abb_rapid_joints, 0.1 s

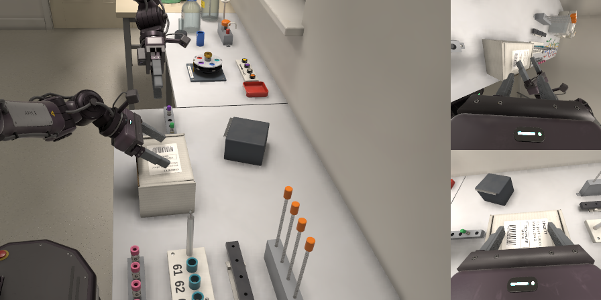R joints 27 37 -90 94 40 -48 -123, 486 -108 129, 79 2 -61, 2 -100 0, 92. L joints 38 38 -57 79 -53 16 -69, 489 35 216, 2 -84 -55, 1 -55 84, 50. Torso joints 943. Base. Camera 433 -951 776, 19 77 -60, 98 -19 7
T_ROB_R: MoveAbsJ [26.8,36.8,-90.1,93.9,40.3,-48.3,-123.4], vmax, fine, tool0;
T_ROB_R: g_MoveTo 92.1;
T_ROB_L: MoveAbsJ [37.9,37.9,-57.4,79.0,-53.4,16.1,-68.9], vmax, fine, tool0;
T_ROB_L: g_MoveTo 49.7;
Set_torso [942.7];
Set_base [0.0,0.0,0.0];

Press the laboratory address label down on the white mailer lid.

T_ROB_R: MoveAbsJ [27.2,42.1,-90.7,102.0,42.7,-50.6,-126.1], vmax, fine, tool0;
T_ROB_L: MoveAbsJ [37.7,38.1,-57.3,79.3,-53.3,16.0,-68.8], vmax, fine, tool0;
Set_base [-0.1,0.0,0.0];
